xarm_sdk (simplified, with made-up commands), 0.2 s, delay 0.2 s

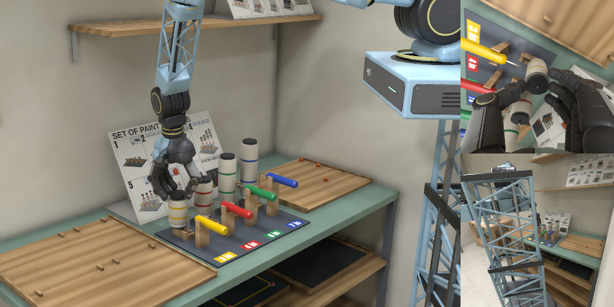R 648 -222 145, -4 -16 -99, 93 -37 2, 41, tips 0 -33 176, 30 28 178, 0 32 179, -30 27 178. Base. Camera 507 1262 750, 0 -95 -32, -100 0 1
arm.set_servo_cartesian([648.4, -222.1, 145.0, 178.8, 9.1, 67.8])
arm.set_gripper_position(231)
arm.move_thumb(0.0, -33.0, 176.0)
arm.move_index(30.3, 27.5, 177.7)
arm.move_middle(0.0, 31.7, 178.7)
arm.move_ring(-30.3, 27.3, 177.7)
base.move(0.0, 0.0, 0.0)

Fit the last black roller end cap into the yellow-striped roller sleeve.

arm.set_servo_cartesian([648.7, -221.8, 142.1, 179.3, 9.2, 67.9])
arm.set_gripper_position(149)
arm.move_thumb(0.0, -29.1, 175.1)
arm.move_index(30.3, 27.8, 177.7)
arm.move_middle(0.0, 25.8, 177.6)
arm.move_ring(-30.3, 27.6, 177.7)
base.move(0.1, 0.0, 0.0)
